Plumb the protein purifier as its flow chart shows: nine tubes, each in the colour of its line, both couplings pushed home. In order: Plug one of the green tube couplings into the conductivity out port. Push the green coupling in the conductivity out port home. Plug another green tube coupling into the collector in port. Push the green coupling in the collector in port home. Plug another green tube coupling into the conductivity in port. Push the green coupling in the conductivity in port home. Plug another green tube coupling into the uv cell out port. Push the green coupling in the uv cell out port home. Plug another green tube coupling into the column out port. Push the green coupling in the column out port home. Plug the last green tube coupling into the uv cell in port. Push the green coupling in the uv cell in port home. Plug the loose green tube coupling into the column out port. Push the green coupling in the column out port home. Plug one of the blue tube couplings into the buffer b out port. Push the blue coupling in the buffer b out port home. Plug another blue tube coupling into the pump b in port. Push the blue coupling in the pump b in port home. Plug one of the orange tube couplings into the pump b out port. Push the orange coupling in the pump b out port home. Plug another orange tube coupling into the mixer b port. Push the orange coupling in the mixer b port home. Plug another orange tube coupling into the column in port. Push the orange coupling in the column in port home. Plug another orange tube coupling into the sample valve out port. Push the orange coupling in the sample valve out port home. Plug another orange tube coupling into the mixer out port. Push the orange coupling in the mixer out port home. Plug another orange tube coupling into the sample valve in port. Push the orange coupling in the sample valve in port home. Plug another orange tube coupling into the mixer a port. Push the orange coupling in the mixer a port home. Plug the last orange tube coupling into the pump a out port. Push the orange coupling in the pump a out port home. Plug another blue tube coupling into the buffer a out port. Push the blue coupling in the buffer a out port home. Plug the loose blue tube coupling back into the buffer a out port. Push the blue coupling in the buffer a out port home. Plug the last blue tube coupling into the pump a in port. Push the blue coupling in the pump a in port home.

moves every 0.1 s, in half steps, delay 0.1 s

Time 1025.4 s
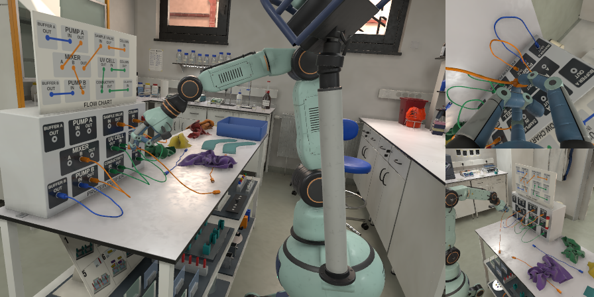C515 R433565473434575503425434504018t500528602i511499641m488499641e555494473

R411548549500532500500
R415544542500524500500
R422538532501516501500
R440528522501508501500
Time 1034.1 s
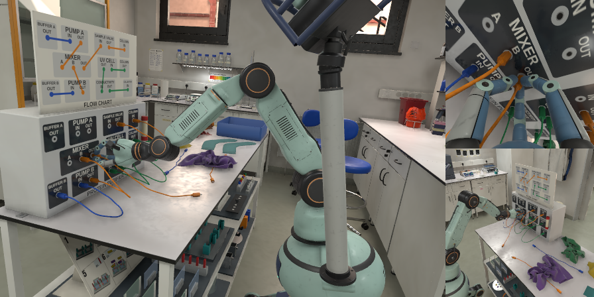C515 R402578487407523527513451586007t500488645i508505645m489506646e526508472

Ri462478458
R486506503
hold
hold
R491506503
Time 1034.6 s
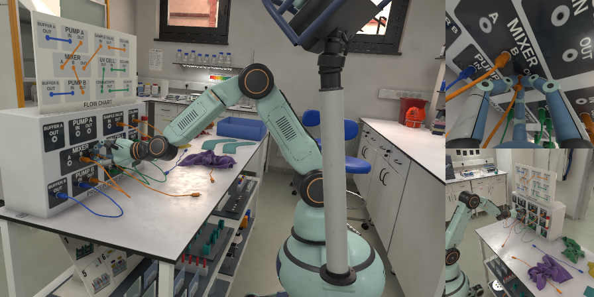C515 R401578487407523527513451586006t500488645i508505645m489506646e525508472

R497504500
R501504499
R504504499
hold
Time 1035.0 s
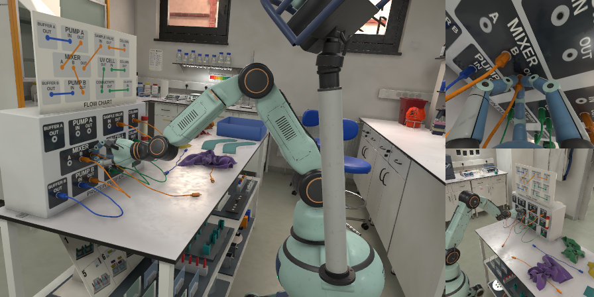C515 R401578487407523527513451586006t500488645i508505645m489506646e526508472

hold
Rt500526482i469481471m534480470
Rt500510495i488493492m513492492
Rt500499500i501500500m499500500
Rt500497500i502501500m498501500
R501502499t500495500i503502500m496502500
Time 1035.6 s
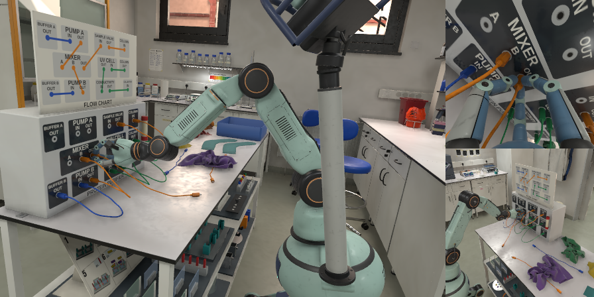C515 R401578487407523527513451586009t500487645i509506646m488507646e526508472

Rt500489501i510505500m491505500
Rt500492501i512506500m492504500
Ri508504501
Ri503501501
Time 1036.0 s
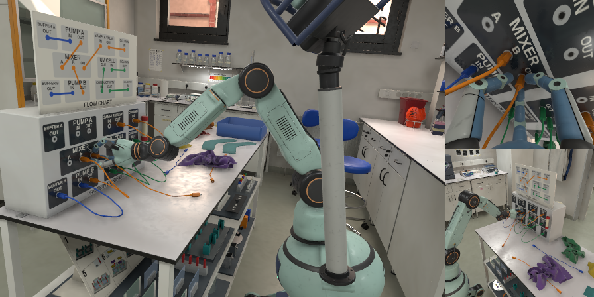C515 R401578487407524527513451586028t500477646i518511646m481511646e526508472

hold
R503496500
R520480494499498501500t500499500
R542464492497496500500
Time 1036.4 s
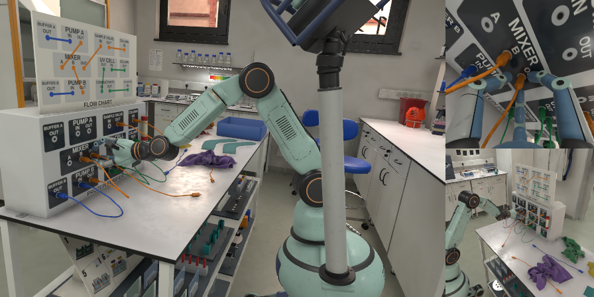C515 R402578487407524527513451587032t500477646i521512647m479512646e526508472

R576460489480494491500
R603470491463492480500
R609484496455494471500
R602494503452500466500
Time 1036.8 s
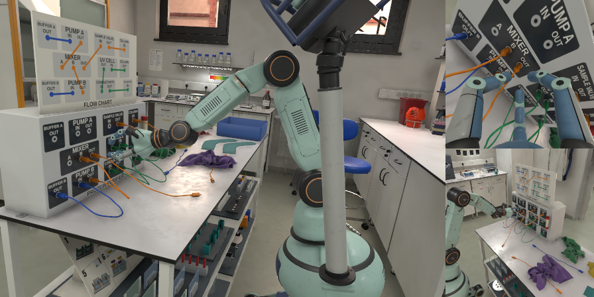C515 R423571484409539515503471596032t500476646i521512647m479512646e550496473

R593502509456508462500
R586504510459512459500
R579506512465518459500
R573508520472524457500
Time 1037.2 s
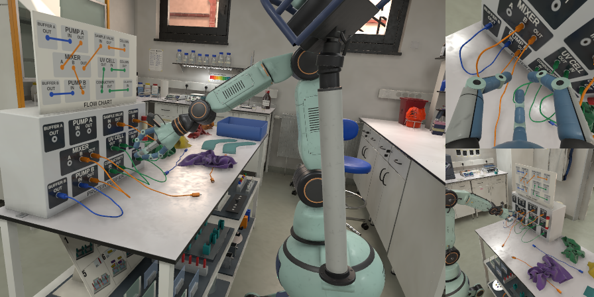C515 R440572485422562506505497600032t500476646i521512647m479512646e563492473

R571512526479530453500
R566512522483532455500
R562514520489534455500
R559518517493534453500
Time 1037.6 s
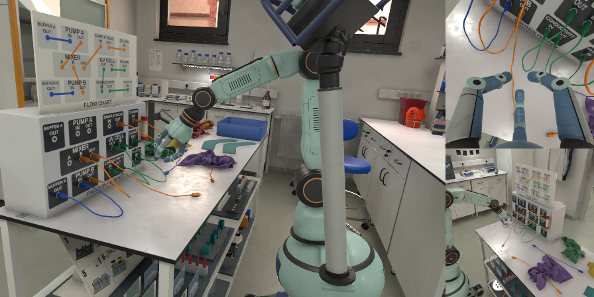C515 R456575490447584509528507596032t500476646i521512647m479512646e569491472

R555522516497536455500
R552524516503536455500
R547528516509534455500
R542532514513534456500
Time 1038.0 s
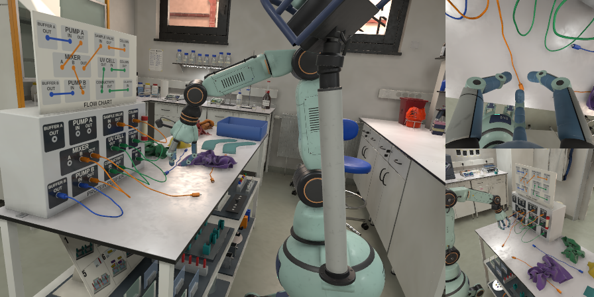C515 R469580493480596518552495585032t500476646i521512647m479512646e564492473

R540538512516532456500
R537544512520530455500
R531550509524528456500
R525556509527526456500
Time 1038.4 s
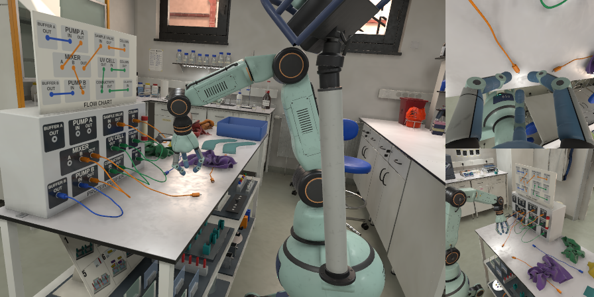C515 R478588496517594530564466569032t500476646i521512647m479512646e550495474

R520558506527520459500
R513558504526516463500
R507550501519510473500
R503542500511506480500
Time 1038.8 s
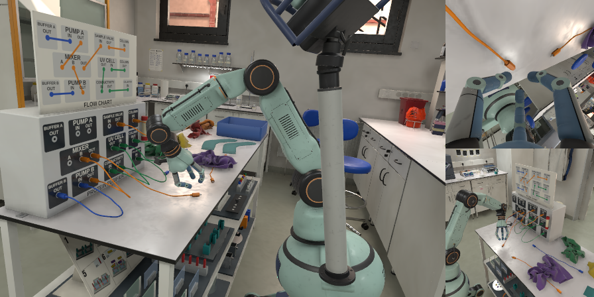C515 R483600498546578542559437551032t500476646i521512647m479512646e530505473

R503524500506504489500
R500510500
hold
R500500500
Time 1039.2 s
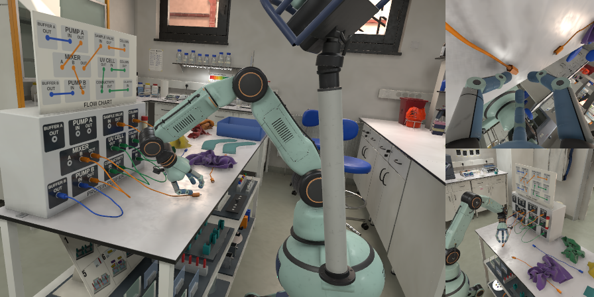C515 R483605498553573544556432547032t500476646i521512647m479512646e522511472

Rt500507500i505503500m495503500
Rt500523495
Rt500531484
Rt500534472
Rt500528470
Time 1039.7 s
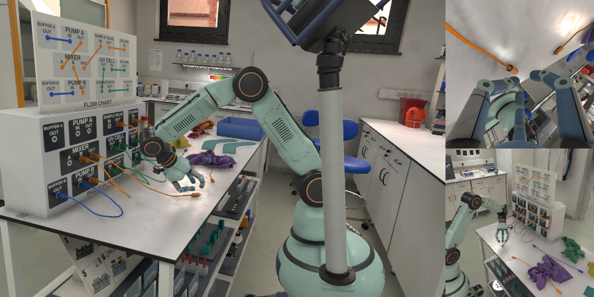C515 R483605498553573544556432547025t500497640i525514647m475515646e522511472

Rt500520476
Rt500511486
Rt500504490
hold
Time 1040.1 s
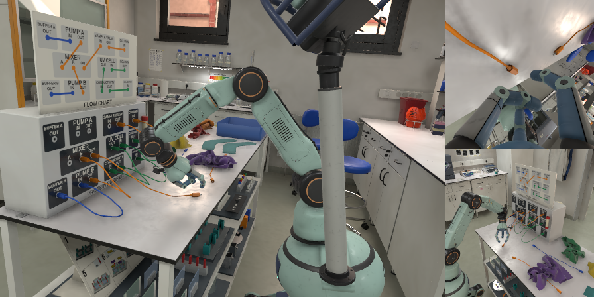C515 R483605498553573544556432547043t500528607i526515647m474515646e522511472

Rt500500495
Rt500499497
hold
hold
R496512501501498501500
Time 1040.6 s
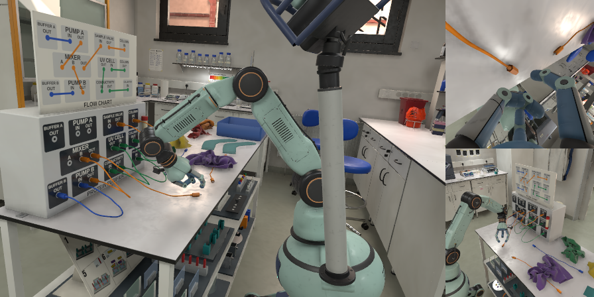C515 R483605498553573544556432547042t500528600i526515647m474515646e522511472

R492524500501498504500
R492532500
R494536500500500503500t500500501
R496532501500500500500
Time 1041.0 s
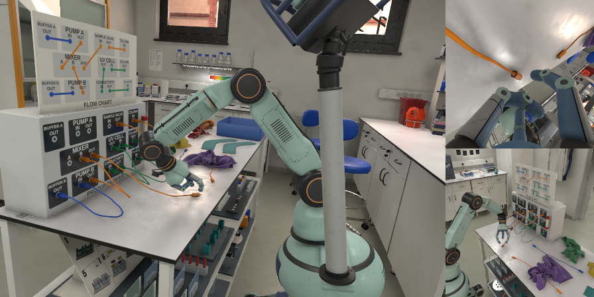C515 R482609498551574545556432547042t500528600i526515647m474515646e520512472

R497524500t500501502
R500512500499500499500
R500504500
hold
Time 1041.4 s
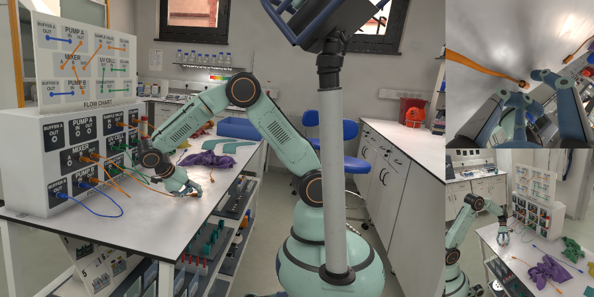C515 R481614498551573544556432548043t500528602i526515647m474515646e517515472

R500500500
Ri491495500m509495500
Ri484491497m516491498
Ri481490494m518490495
Ri481488490m519489491
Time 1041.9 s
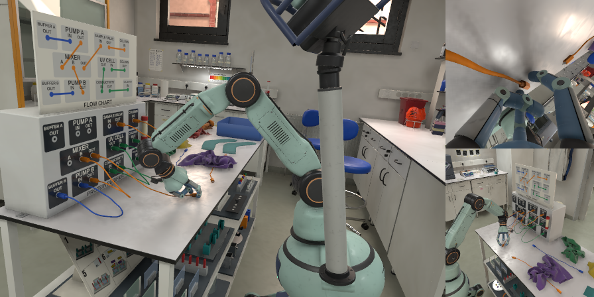C515 R481614498551574544556432548028t500529603i516510646m484510646e517515472

Ri480487486m520487487
Ri480488486m520487486
Ri480490485
Ri479493485m520490486
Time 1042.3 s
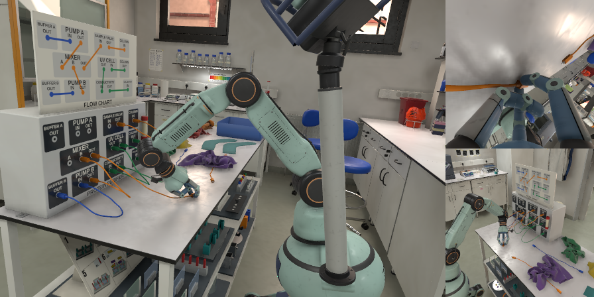C515 R481613498552573544556432548020t500529603i511503642m487505644e517515472

Ri478494485
hold
hold
R504480504500496500500
R510450510500492500500
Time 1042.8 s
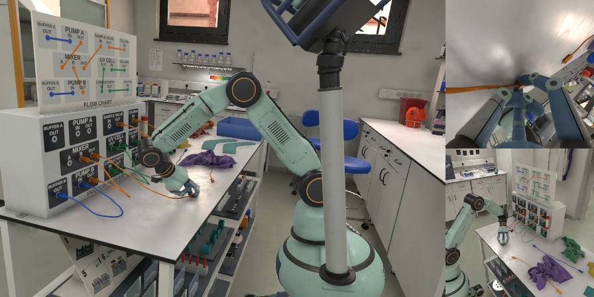C515 R481613498552573544556432548019t500529603i511502641m487504644e517515472

R507418516500476500500
R501404518499460501500
R493404516500452500500
R487412513500450500500
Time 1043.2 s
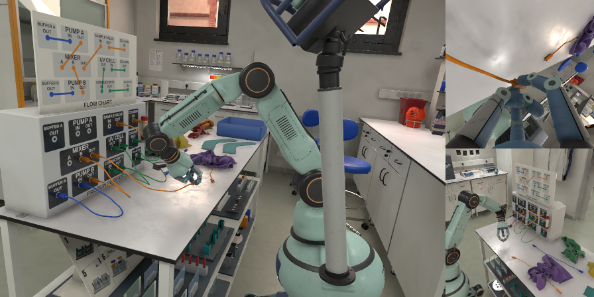C515 R482595502540574554545433559018t500529603i509499640m486498642e533503472

R480422511500450500500
R477428508500448500500
R476434507500450500500
R472436505499448499500
